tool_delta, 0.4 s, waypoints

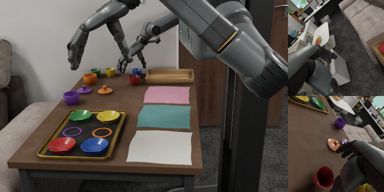R -75 495 1571, -5 100 6, -87 -1 -48, 96, tips 17 -18 119, 30 111 120, 6 112 122, -19 112 118. L -103 196 702, 0 100 0, 100 0 9, 96, tips 17 13 122, 29 -106 123, 6 -107 125, -18 -107 121. Base. Camera 584, -2 38 92, 100 4 0

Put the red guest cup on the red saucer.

R498497500t500500500i500500500m500499500r500500500 L500499500 B500500500
